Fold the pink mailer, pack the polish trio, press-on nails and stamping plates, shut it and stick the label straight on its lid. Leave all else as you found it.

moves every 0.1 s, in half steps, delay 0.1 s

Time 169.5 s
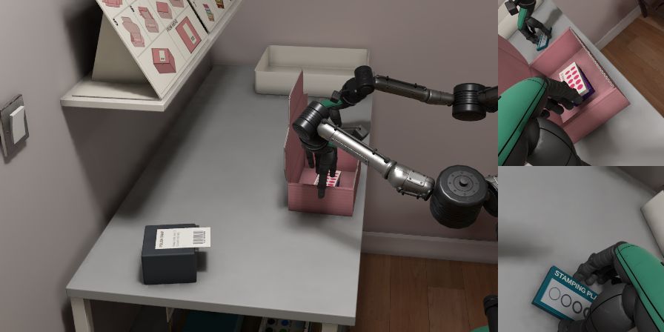C527 R548725737497600502428497569052t517513625i522576628m502583628r488591622l472593608e649699734 L535698617500600500472500404088t515505624i521402625m504402625r488401622l473405607e591672550

Rm500499500
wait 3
R500502500
R500500500
hold
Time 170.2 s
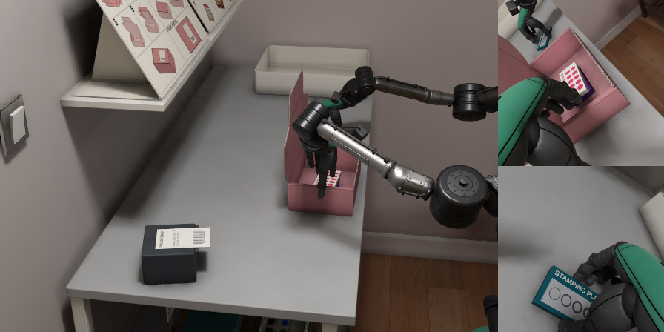C527 R548725736497600503428496569052t517513625i522576628m503583628r488591622l472593608e649699734 L535698617500600500472500404088t515505624i521402625m504402625r488401622l473405607e591672550

R502498500t500504500
R502496500t500506500
R500496500500500502500t501508500
R500494500t501509500
Rt501509499
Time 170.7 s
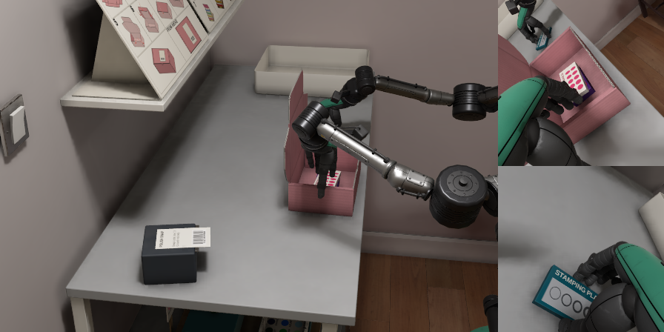C527 R548725737497600503428495569051t517515625i522577628m503583628r488591622l472593608e649699734 L535698617500600500472500404088t515505624i521402625m504402625r488401622l473405607e591672550

Ri500494499
Rt501509499
hold
hold
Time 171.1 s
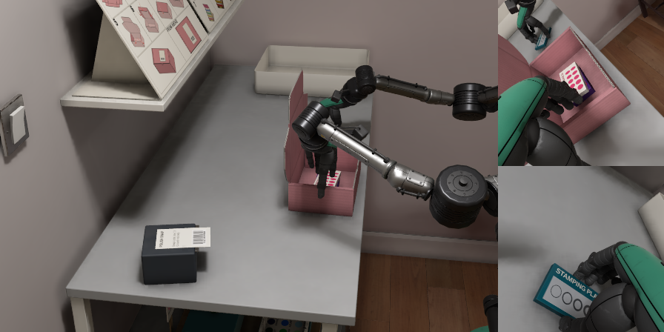C527 R548724737496600503428495569049t517517625i523579628m502583628r488591622l472593608e649699734 L535698617500600500472500404088t515505624i521402625m504402625r488401622l473405607e591672550

Rm501493499
Rm501494499
Rm501494499
Rm500494499
hold
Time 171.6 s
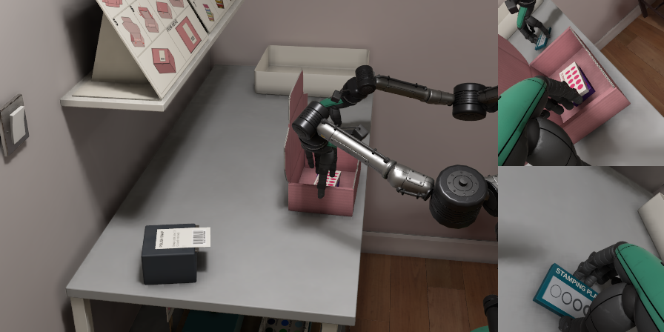C527 R548724737496600503428495569047t517516625i523579628m503579628r488591622l472593608e649699734 L535698617500600500472500404088t515505624i521402625m504402625r488401622l473405607e591672550

hold
hold
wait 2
R500490498
R503478497
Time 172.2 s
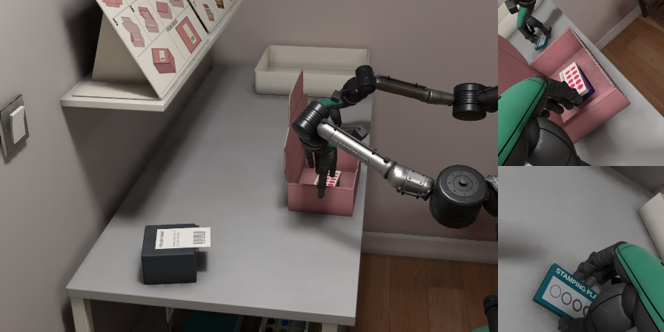C527 R548724737497600503428495569047t518516625i523578628m503578628r488591622l472593608e649699734 L535698617500600500472500404088t515505624i521402625m504402625r488401622l473405607e591672550

R504460493e492484506
R508446485
R511440472500498500500
R514442458500494500500
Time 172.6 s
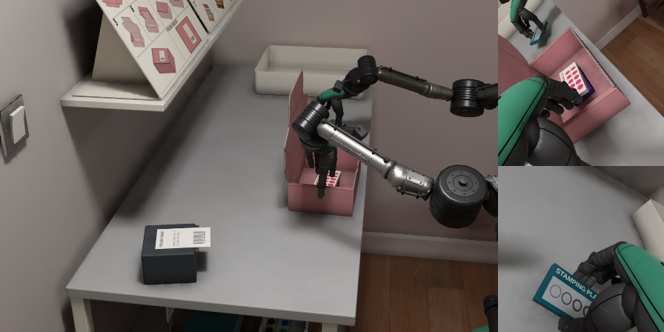C527 R549715734496600503428495569047t518516625i523578628m503578628r488591622l472593608e648696735 L535698617500600500472500404088t515505624i521402625m504402625r488401622l473405607e591671550

R518446443500490500500
R521452431500488500500
R523456425500486498500
R521460423500484498500
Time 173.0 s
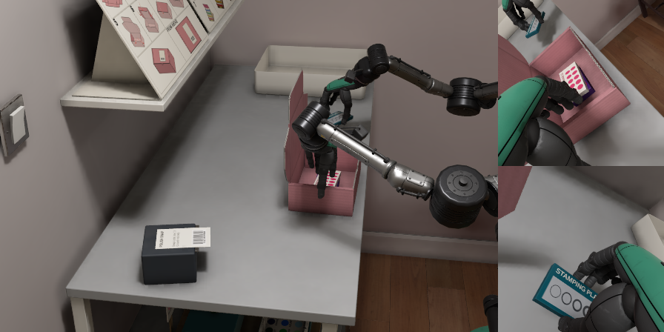C527 R553704721496600503423495563047t518516625i523578628m503578628r488591622l472593608e645695735 L535698617500600500472500404088t515505624i521402625m504402625r488401622l473405607e591672550

R511470420500484500500
R500480418500482500500
R486490416498482500500e462498472
R476498414498482500500e459496467
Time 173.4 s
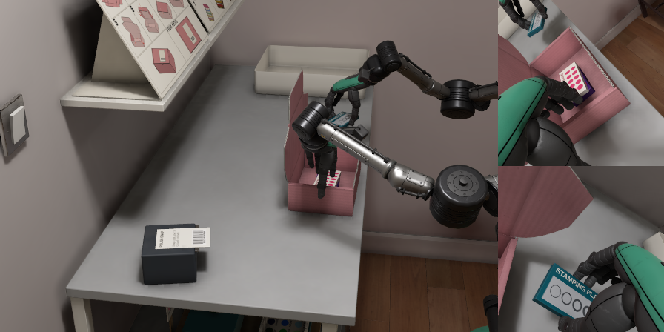C527 R554698704496600503415495553047t518516625i523578628m503578628r488591622l472593608e640695730 L535698617500600500472500404088t515505624i521402625m504402625r488401622l473405607e591672550

R474502413500482500500
R474500413500480500500
R474502413500480500500
R474500413500482500500
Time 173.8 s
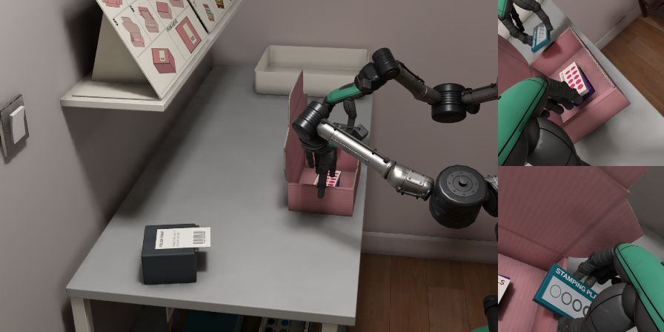C527 R548699685496600502409495540047t518516625i523578628m503578628r488591622l472593608e631695722 L535698617500600500472500404088t515505624i521402625m504402625r488401622l473405607e591672550

R474502413500482500500
R474502415500482502500
R477508420500482502500
R480518431498484500500
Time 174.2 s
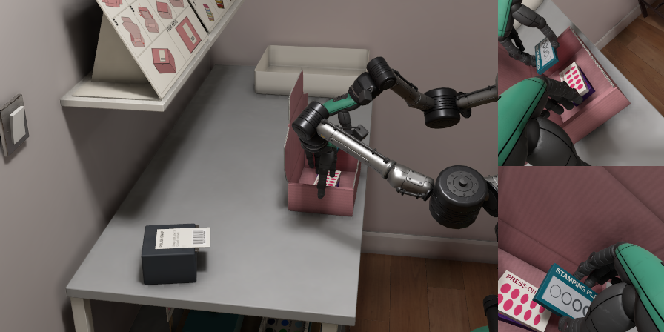C527 R542699666495600502404495527047t518516625i523578628m503578628r488591622l472593608e623694712 L535698617500600500472500404088t515505624i521402625m504402625r488401622l473405607e591672550

R488540456498490500500
R495560478500496502500
R498562493500498502500e519522507
R500550498
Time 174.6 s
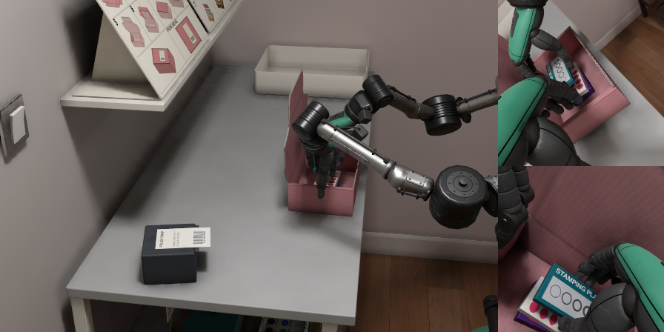C527 R540709658495600501402495521047t518516625i523578628m503578628r488591622l472593608e622697707 L535698617500600500472500404088t515505624i521402625m504402625r488401622l473405607e591672550

R502532500
R502520500
R500506500
hold
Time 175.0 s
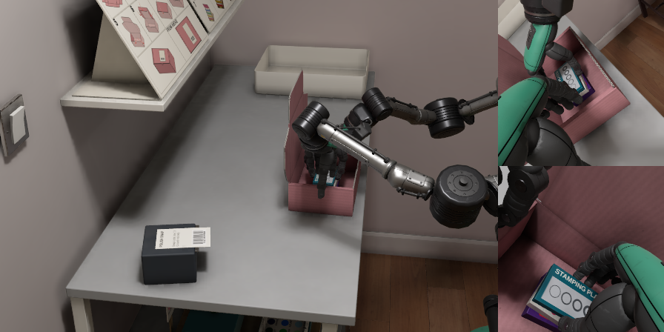C527 R540716658495600501402495521047t518516625i523578628m503578628r488591622l472593608e625699708 L535698617500600500472500404088t515505624i521402625m504402625r488401622l473405607e591671550

R500500500
hold
Rt500507500i500495500m500497500 Lt500497500i500502500m500503500r500503500l500504502
Rt500502500i500498500m500499500 Lt500491500i500508500m500508500r500508500l500506502
Rt500499500i500501500m500501500r500501500 Lt500488500i500511500m500512500r500512500
Rt500499500i500502500m500501500r500502500l500501499 Lt500488500i500511500m500512500r500512500l500504501
